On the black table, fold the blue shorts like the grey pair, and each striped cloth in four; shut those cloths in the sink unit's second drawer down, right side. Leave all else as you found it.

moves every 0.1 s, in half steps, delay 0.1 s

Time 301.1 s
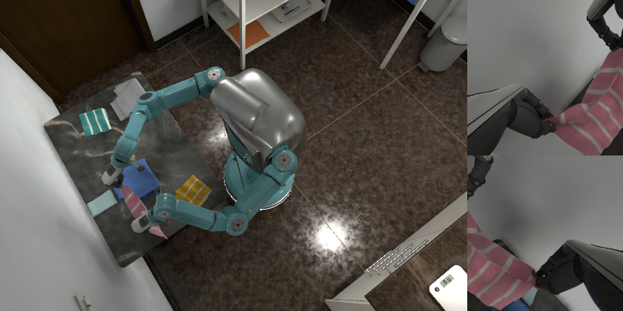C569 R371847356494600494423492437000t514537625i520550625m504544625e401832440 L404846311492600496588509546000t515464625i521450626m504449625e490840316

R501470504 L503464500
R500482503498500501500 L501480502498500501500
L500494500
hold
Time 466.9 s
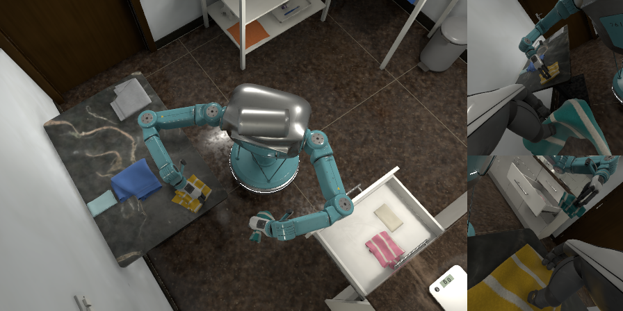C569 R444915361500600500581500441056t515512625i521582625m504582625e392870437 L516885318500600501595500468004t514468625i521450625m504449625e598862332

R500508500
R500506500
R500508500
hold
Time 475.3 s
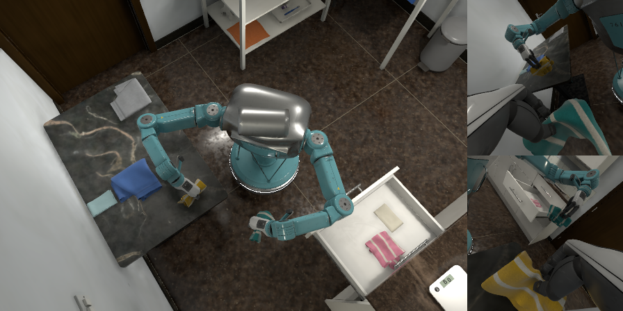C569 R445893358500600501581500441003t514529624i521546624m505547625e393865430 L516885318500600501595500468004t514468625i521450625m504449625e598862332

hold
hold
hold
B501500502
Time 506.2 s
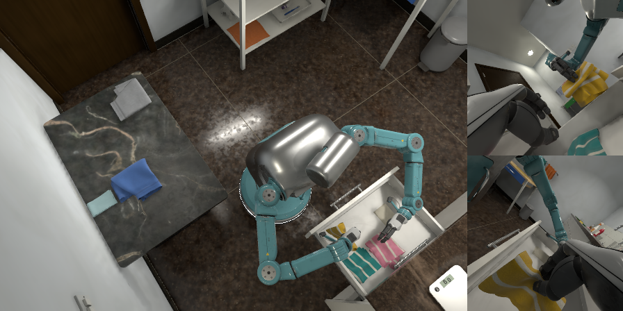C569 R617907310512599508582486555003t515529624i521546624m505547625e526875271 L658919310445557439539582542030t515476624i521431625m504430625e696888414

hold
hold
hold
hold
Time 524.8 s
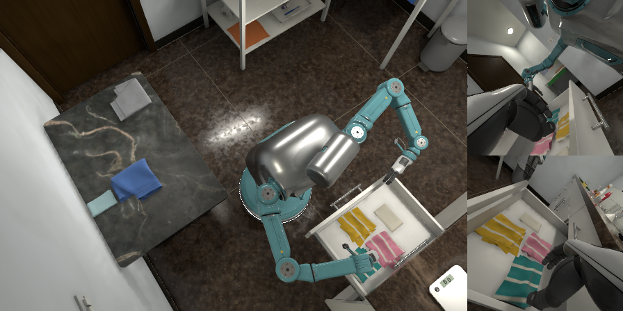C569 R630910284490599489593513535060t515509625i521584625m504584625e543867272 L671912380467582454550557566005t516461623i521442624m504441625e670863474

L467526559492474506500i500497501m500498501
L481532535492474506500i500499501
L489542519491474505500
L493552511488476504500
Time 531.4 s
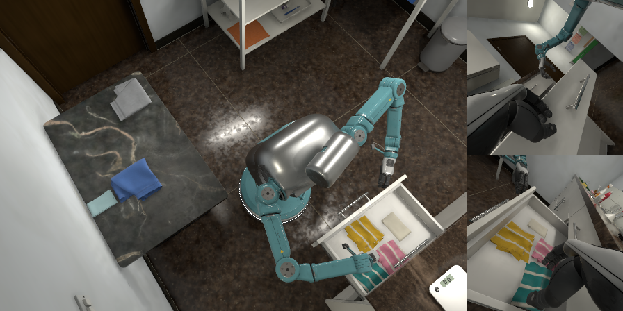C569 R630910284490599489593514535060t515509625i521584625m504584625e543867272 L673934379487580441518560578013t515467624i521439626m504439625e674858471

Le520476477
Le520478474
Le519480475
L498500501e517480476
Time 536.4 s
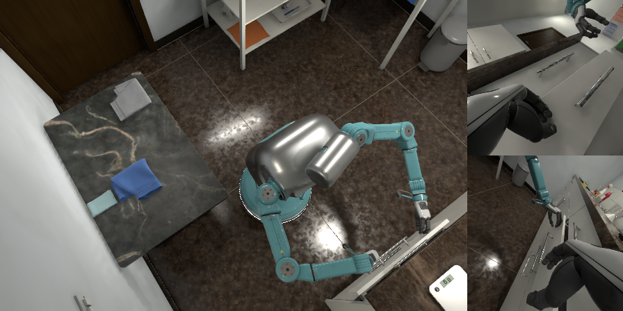C569 R630910284490599489593514535060t515509625i521584625m504584625e543867272 L713938322502562421498579562013t515467624i521439626m504439625e692894432

L505500494
L507502492m500497501
L508502491
L507500489
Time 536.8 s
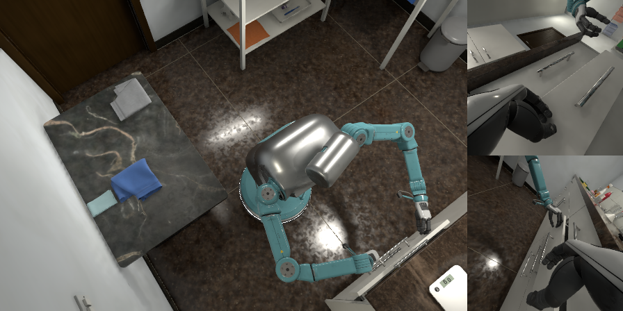C569 R630910284490599489593514535060t515509625i521584625m504584625e543867272 L714937321502561421498579561013t515467624i521439626m504440625e692894431

L507500489
L507500489
L507500489m499497501
L507500489
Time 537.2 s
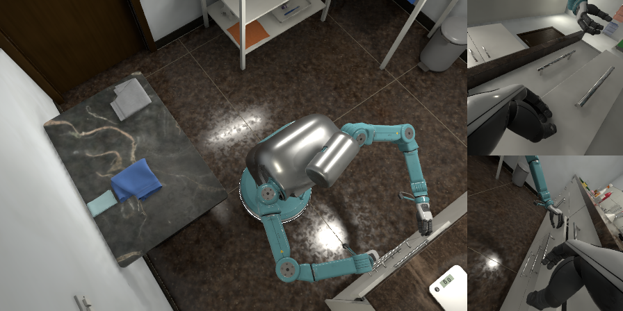C569 R630910284490599489593514535060t515509625i521584625m504584625e543867272 L715937319502562421498579561013t515467624i521439626m504440625e692894429

L505500491m499496502
L507500492
L508500491
L508500491
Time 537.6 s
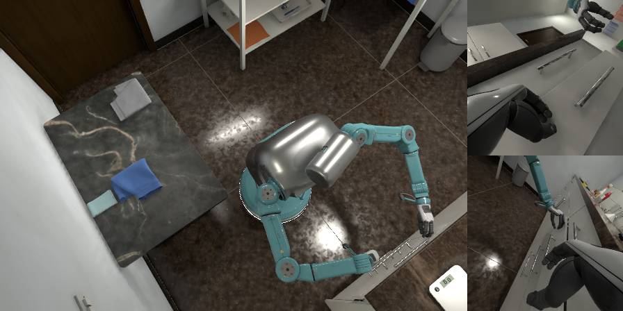C569 R630910284490599489593514535060t515509625i521584625m504584625e543867272 L716938317502562421498579562013t515467624i521439626m504439626e692895428

L507500489m500497501
L507500489
L508500491
L507500492m500498500
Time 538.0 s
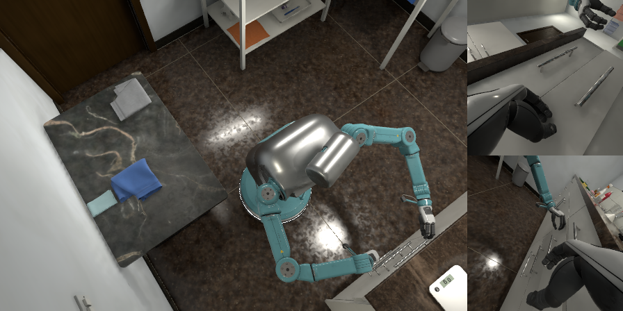C569 R630910284490599489593514535060t515509625i521584625m504584625e543867272 L718938315502562421498579562014t515467624i521439626m504437626e692895425

L505500494m500501499
L504500492m500502499
L504500492m500502499
L505500494
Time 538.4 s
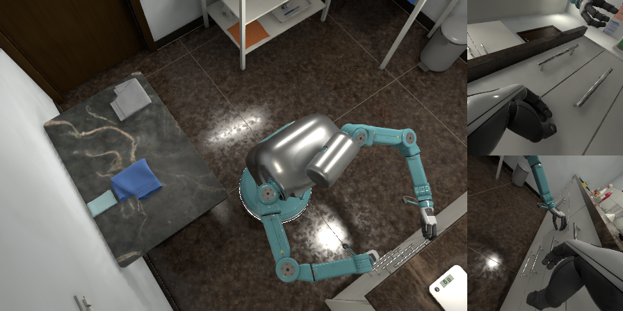C569 R630910284490599489593514535060t515509625i521584625m504584625e543867272 L719937314502562421498579562014t515467624i521439626m504438626e693895423

L507500492m500501500
L507500492
L507502492
L508502491
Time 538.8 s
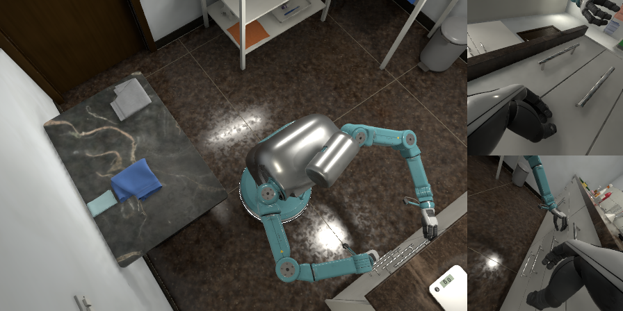C569 R630910284490599489593514535060t515509625i521584625m504584625e543867272 L720937312502561421498579561012t515467624i521439626m504441625e693895422

L509504488
L500502500500500500500m499495502
L500506503
L502504499501500502500m499494502
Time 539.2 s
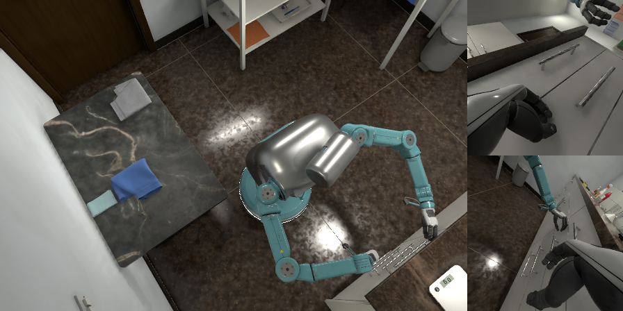C569 R630910284490599489593514535060t515509625i521584625m504584625e543867272 L720937312503561421499579561012t515467624i521439626m504441625e693896421

Lm499495502
Lm499494502
hold
R500500500t500498500i500503500m500502500 L502502499t500503500i500498500m499492502
R495500504t500492500i500508500m500508500 L495500506t500508500i500492500m499485501
R491500507t500490500i500510500m500510500 L485496517t500513500i500487500m499481500
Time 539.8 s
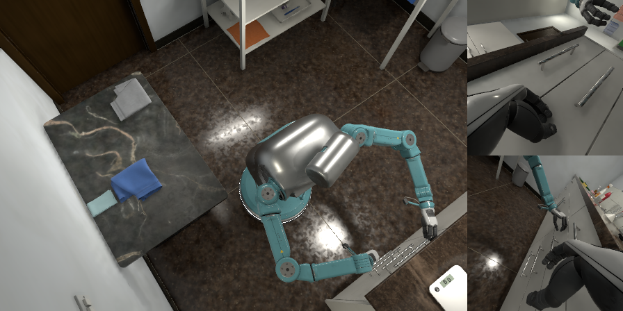C569 R630910284490599489593514535062t515508625i521585625m504585625e543867272 L720937313502561421498579561015t515468624i521438626m504438625e693896421

R486498511 L478492524501500502500t500517500i500483500m499476498
R483496514 L475492530t500519500i500482500m500482499
R481496515 L471490535t500519500i500482500m501486500
R481498518 L468490540t500516500i500484500m501491501
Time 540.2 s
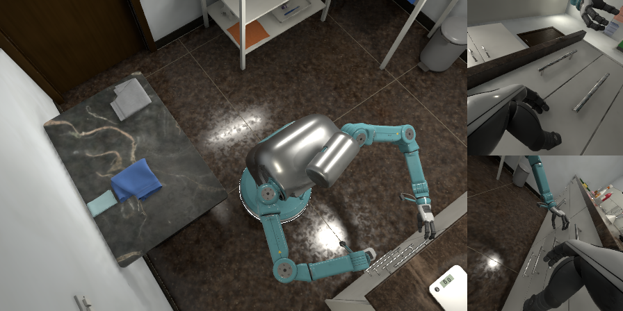C569 R627909287490599489593514535080t515499625i521594625m504594625e540867272 L715936318502561421498579561057t515487625i521418626m503413625e692894428

R479496519 L466490544
R476496518 L463490547
R476496518 L462490545t500502500
R478496520 L462488545
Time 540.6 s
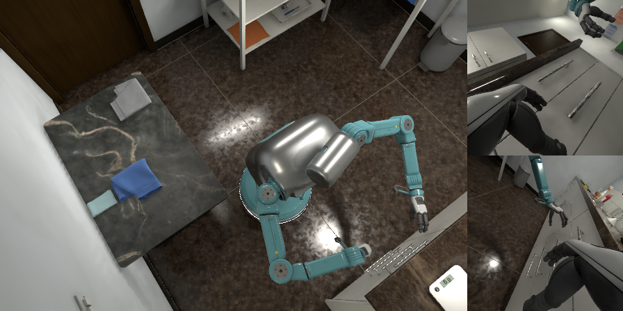C569 R622908291490599489593513535081t515499625i521594625m504594625e536867271 L707933328502562421498579562079t515500625i521406626m504406626e691891439

R479496519 L463490544500500500500
R479496516 L466490541
R481498515 L470490536
R484498515 L475492532
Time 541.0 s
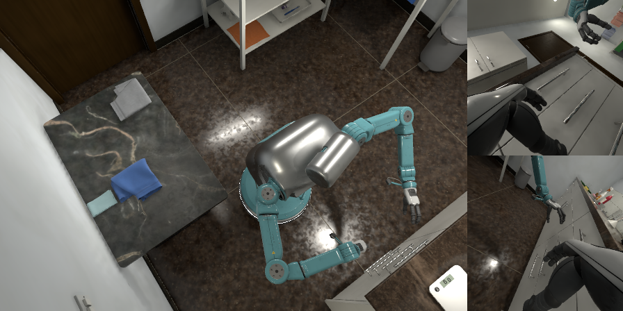C569 R617908295490599489593513535081t515499625i521594625m504594625e533866270 L700931337503562421498579562080t515501625i521406626m504406626e689884448

R487498513 L478494527
R487498510 L480494523
L488498514
R497500502
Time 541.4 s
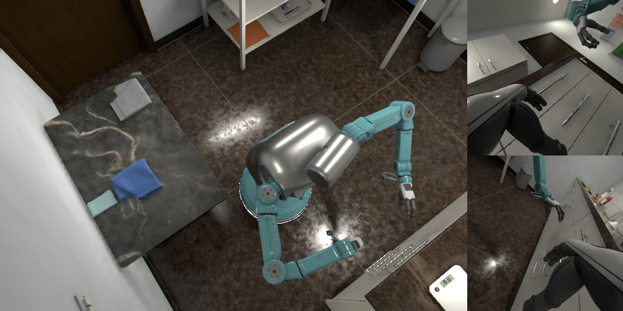C569 R614907297490599489593513535081t515499625i521594625m504594625e530866270 L695930343503562421498579561080t515501625i521406626m504406626e689877452

hold
hold
hold
hold
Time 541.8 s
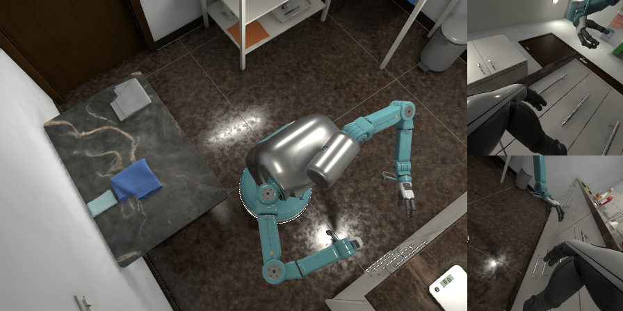C569 R614907297490599489593514535081t515499625i521594625m504594625e530866270 L695930343502562421498579562080t515501625i521406626m504406626e689877452

hold
hold
hold
hold
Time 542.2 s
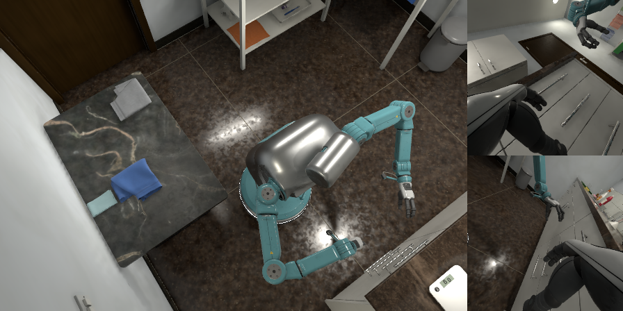C569 R614907297490599489593514535081t515499625i521594625m504594625e530866270 L695930343502562421498579562080t515501625i521406626m504406626e689877452

done
